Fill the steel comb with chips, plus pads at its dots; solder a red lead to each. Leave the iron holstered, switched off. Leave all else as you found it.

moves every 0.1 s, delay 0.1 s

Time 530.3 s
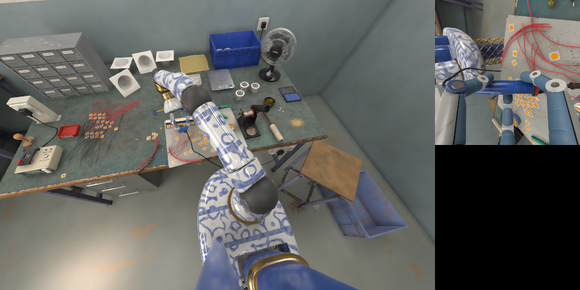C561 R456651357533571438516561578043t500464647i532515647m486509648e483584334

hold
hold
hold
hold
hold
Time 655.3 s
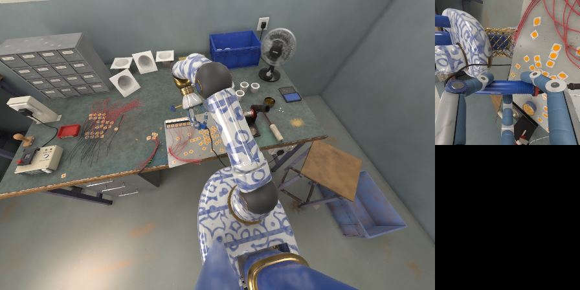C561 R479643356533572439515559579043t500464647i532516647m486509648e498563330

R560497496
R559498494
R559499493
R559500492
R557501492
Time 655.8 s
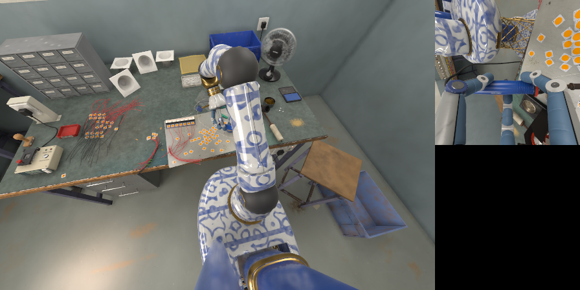C561 R512641353532571438516561578043t500464647i532516647m486509648e512553326

R548504493
R535507495
R519509497
R507508499
R501505500
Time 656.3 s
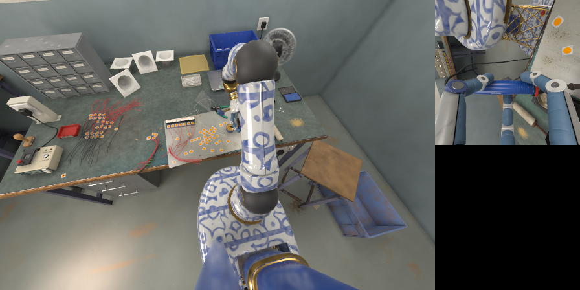C561 R533643349532571437516561578043t500464647i532516647m486509648e520549325

hold
hold
hold
hold
hold
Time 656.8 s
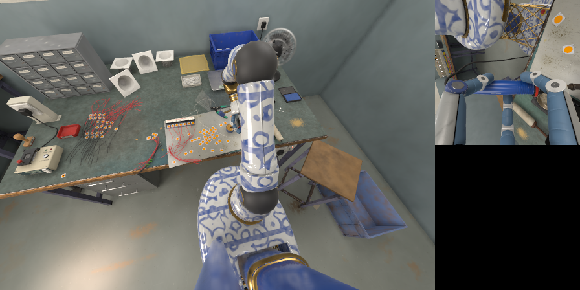C561 R534645349533571438516561578043t500464647i532516647m486509648e520550325

hold
hold
hold
hold
R494493504500498500500
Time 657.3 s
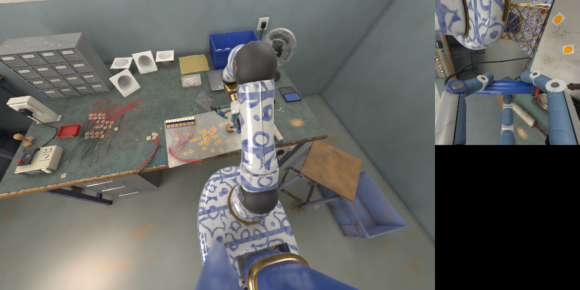C561 R534645349533571438516561578043t500464647i532516647m486509648e520550325

R486487509500494500500
R471489518500487500500
R459496526500480500500
R451501531500474500500
R450503531500471500500
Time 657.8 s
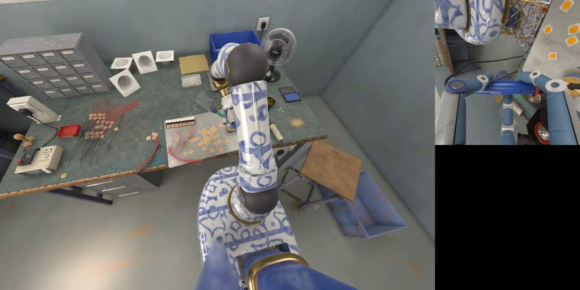C561 R523641357543571444502561579043t500464647i532516647m486509648e513552326

R451505530501469501500e472519507
R451508530501468501500
R452510530501469501500
R453513529501472501500
R464516523501479500500
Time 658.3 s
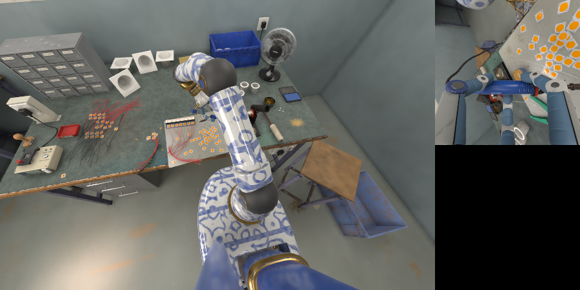C561 R498644373564572474461560569043t500464647i532516647m486509648e498562329

R476516515500486500500
R489510508500493500500
R496504503
R500500501501499500500
hold
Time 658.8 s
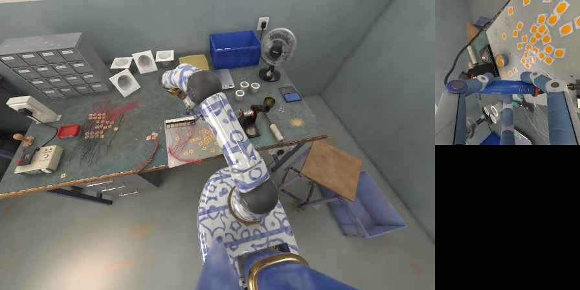C561 R487650381568572489446560559043t500464647i532516647m486509648e491570331

hold
hold
hold
hold
R501501500
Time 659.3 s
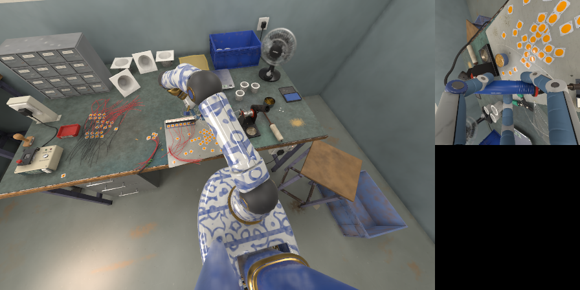C561 R487650381568572490446560559043t500464647i532516647m486509648e491570331

R502502500
R502502500
R502501500
hold
hold
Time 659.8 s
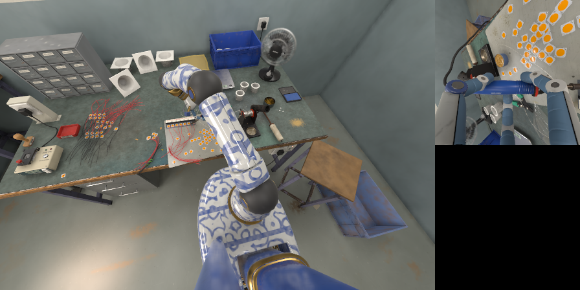C561 R488651381568572489446560559043t500464647i532516647m486509648e491570331

hold
hold
hold
hold
hold
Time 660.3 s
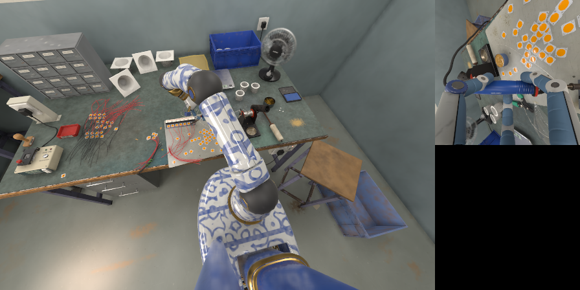C561 R488651381568572489446560559043t500464647i532516647m486509648e491570331

hold
hold
hold
hold
hold
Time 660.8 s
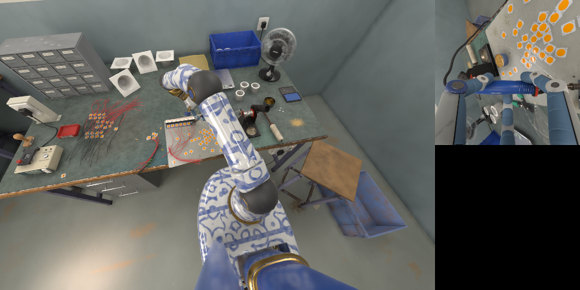C561 R488651381568572489446560559043t500464647i532516647m486509648e491570331

hold
hold
hold
hold
hold
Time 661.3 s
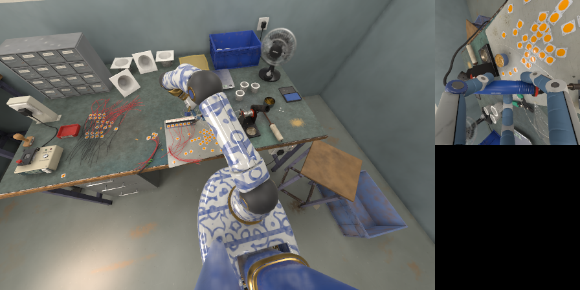C561 R488651381568572489446560559043t500464647i532516647m486509648e491570331

hold
hold
hold
hold
hold
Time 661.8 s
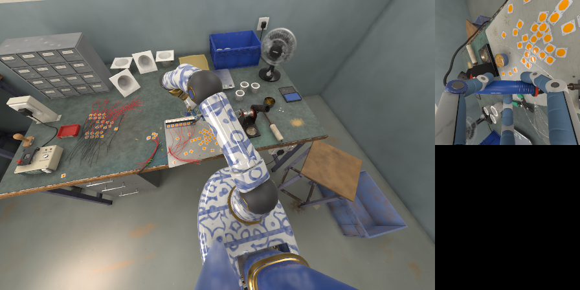C561 R488651381568572489446560559043t500464647i532516647m486509648e491570331

hold
hold
hold
hold
hold
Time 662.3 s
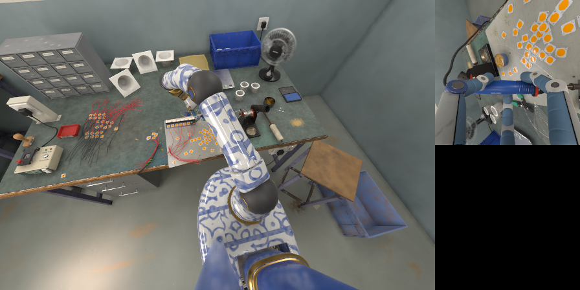C561 R488651381568572489446560559043t500464647i532516647m486509648e491570331

R500500501
hold
R500500501
hold
hold
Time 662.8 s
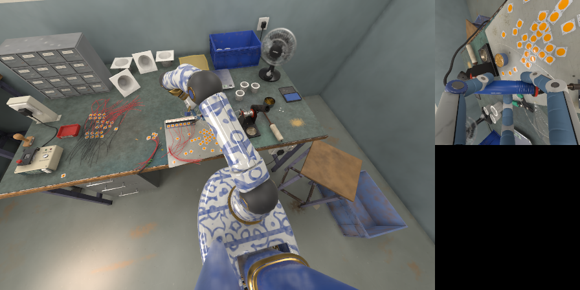C561 R488651382568572489446560559043t500464647i532516647m486509648e491570331

hold
hold
hold
hold
hold
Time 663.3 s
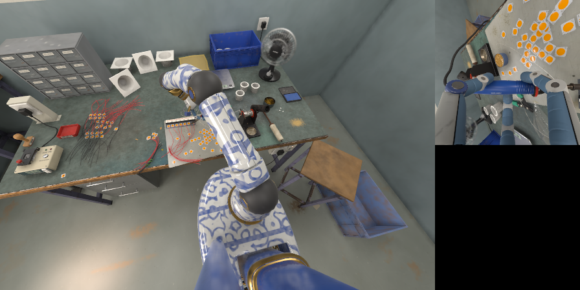C561 R488651382568572489446560559043t500464647i532516647m486509648e491570331

hold
hold
hold
hold
hold
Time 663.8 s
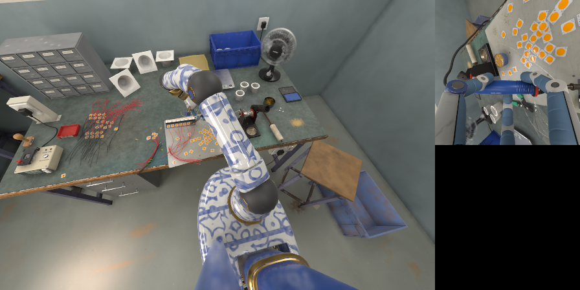C561 R488651382568572489446560559043t500464647i532516647m486509648e491570331

hold
hold
hold
hold
R501500500
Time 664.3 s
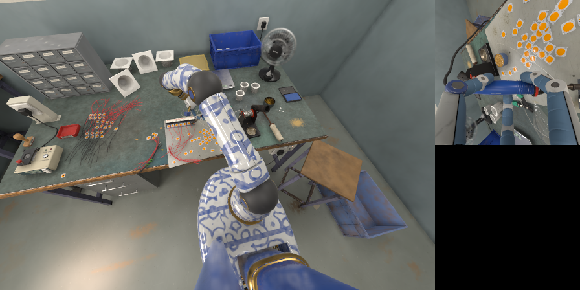C561 R488651382568572489446560559043t500464647i532516647m486509648e491570331

hold
hold
hold
hold
hold
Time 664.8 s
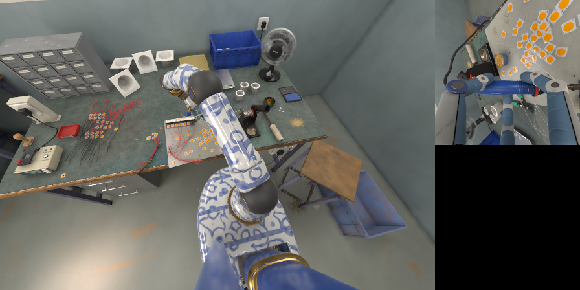C561 R488651382568572489446560559043t500464647i532516647m486509648e491570331

hold
hold
hold
hold
hold
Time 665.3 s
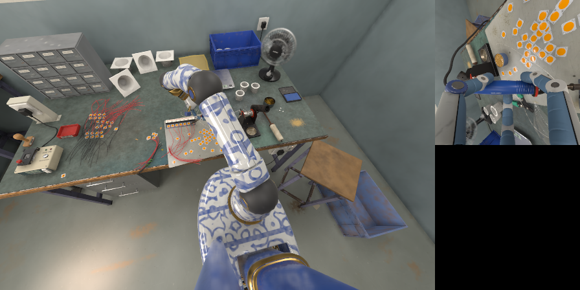C561 R488651382568572489446560559043t500464647i532516647m486509648e491570331

hold
hold
hold
hold
hold
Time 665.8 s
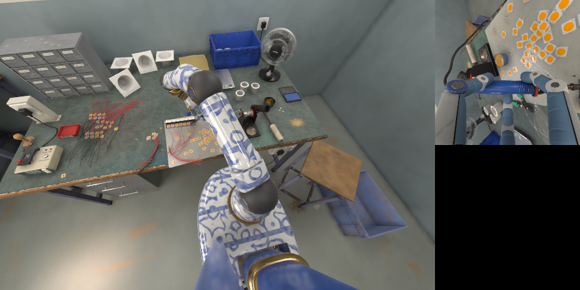C561 R488651382568572489446560559043t500464647i532516647m486509648e491570331

hold
hold
hold
hold
hold
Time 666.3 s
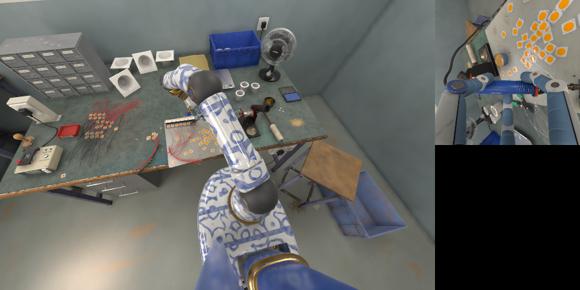C561 R488651382568572489446560559043t500464647i532516647m486509648e491570331

hold
hold
hold
hold
hold
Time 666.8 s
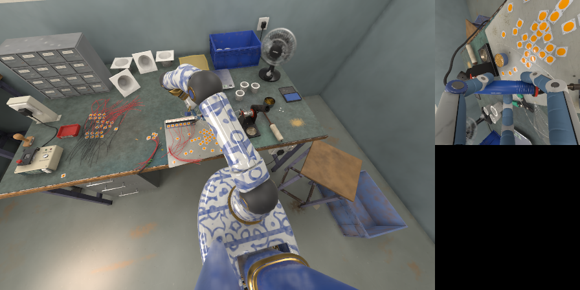C561 R488651382568572489446560559043t500464647i532516647m486509648e491570331

hold
hold
hold
hold
hold
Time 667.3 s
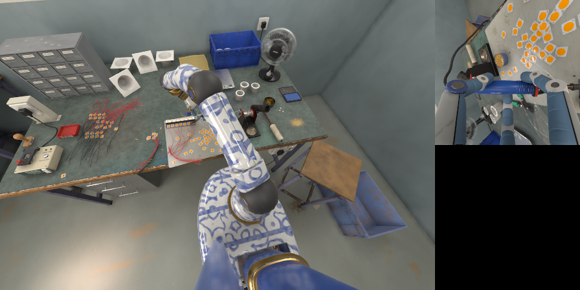C561 R488651382568572489446560559043t500464647i532516647m486509648e491570331

hold
hold
hold
hold
hold
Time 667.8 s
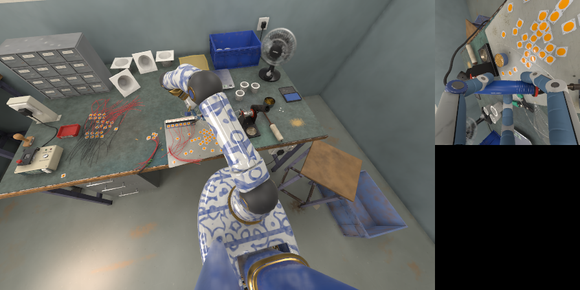C561 R488651382568572489446560559043t500464647i532516647m486509648e491570331

hold
hold
R500499500
hold
R500498500
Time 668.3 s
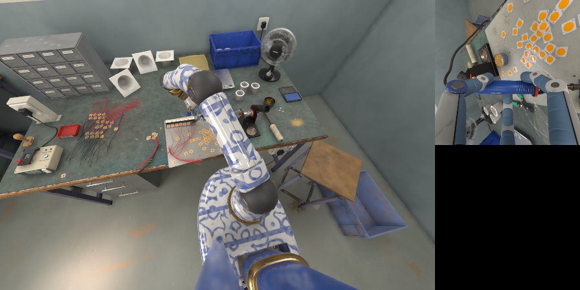C561 R488651382568572489446560559043t500464647i532516647m486509648e491570331

hold
hold
hold
hold
hold
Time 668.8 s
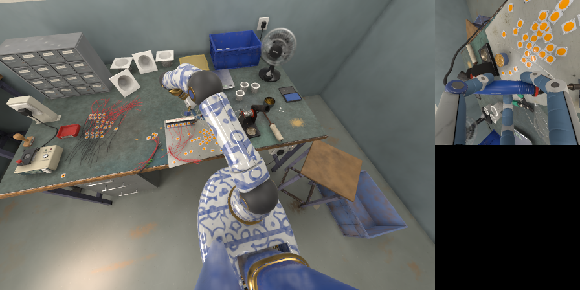C561 R488651382568572489446560559043t500464647i532516647m486509648e491570331

hold
hold
hold
R500497500
R501495500
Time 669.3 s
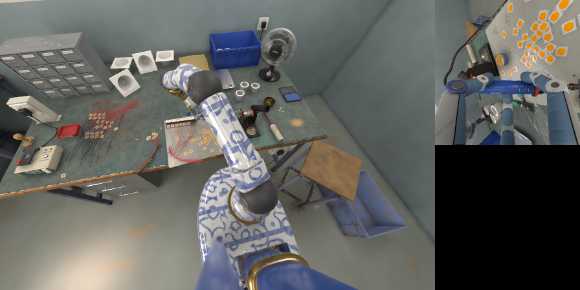C561 R488651382568572489446560559043t500464647i532516647m486509648e491570331

R505494500
R509496499
R508498500
hold
hold
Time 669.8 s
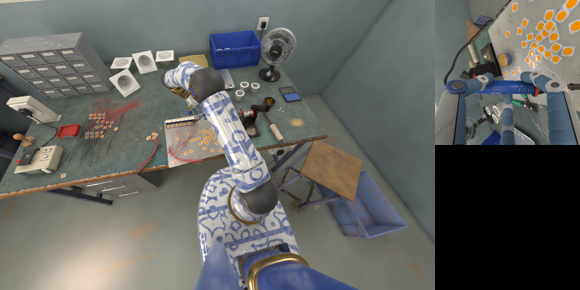C561 R491649382568572489446560559043t500464647i532516647m486509648e492568330

hold
hold
hold
hold
hold
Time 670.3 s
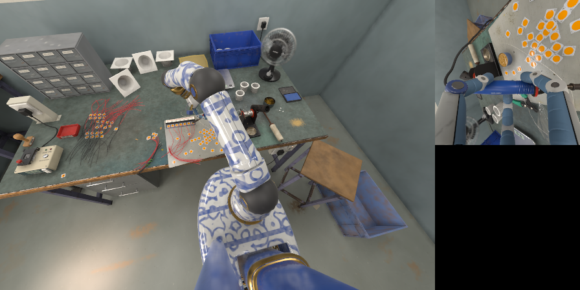C561 R491649382568572489446560559043t500464647i532516647m486509648e493568331

hold
R497496501506492498500
R493492503513482495500
R488488503519472491500
R483486505522465488500
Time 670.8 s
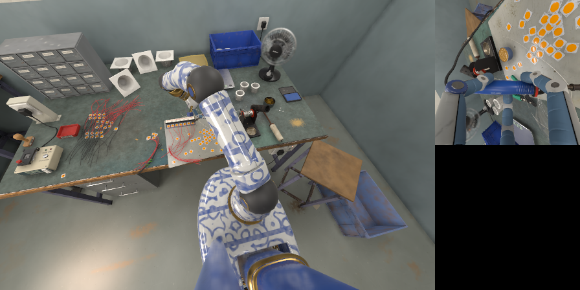C561 R490648383571570504441556558043t500464647i532516647m486509648e491564326

R478486505521462485500
R474487503519464483500
R473491502514473483500
R476494500508483485500
R485498500504492491500
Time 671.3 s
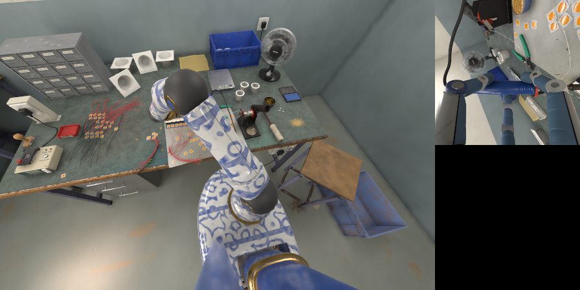C561 R479641387565541564427558537043t500464647i532516647m486509648e481557310

hold
hold
hold
hold
R500499500
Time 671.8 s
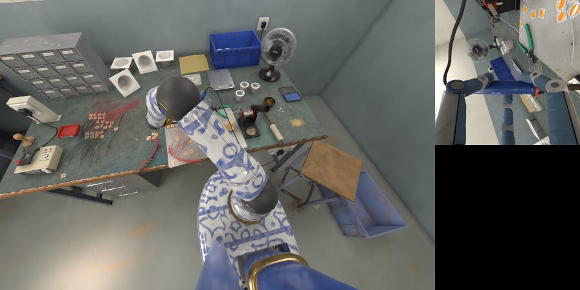C561 R475640387563533570430562534043t500464647i532516647m486509648e478559309

R500499500500500499500
hold
hold
hold
R502502501
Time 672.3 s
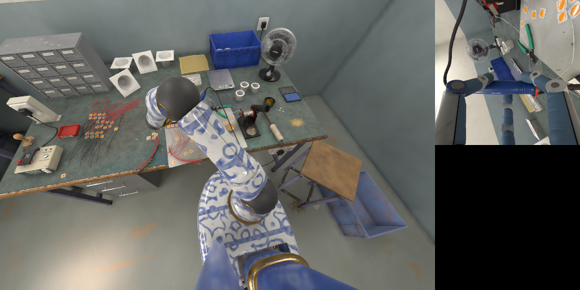C561 R475640387564533570430563534043t500464647i532516647m486509648e478559309

R503504502
R502503502
R501501501
hold
hold
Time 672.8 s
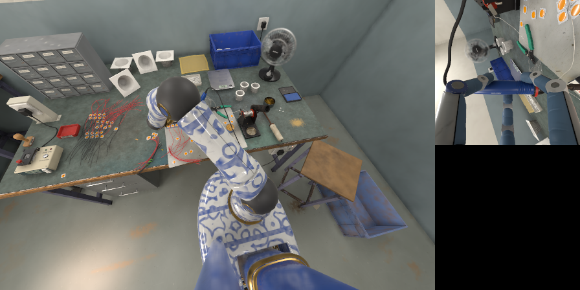C561 R476641388564533570430563534043t500464647i532516647m486509648e478560310

hold
hold
hold
R499499499
R498499498
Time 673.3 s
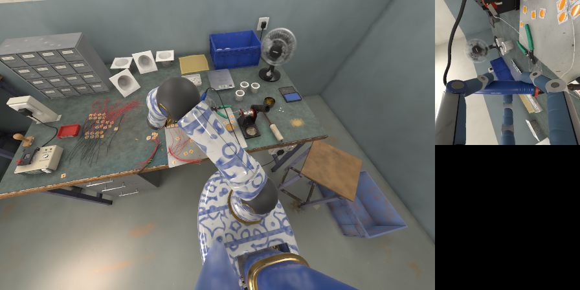C561 R476641388564533570430563534043t500464647i532516647m486509648e478560310

R498500499
R499502500
hold
hold
hold
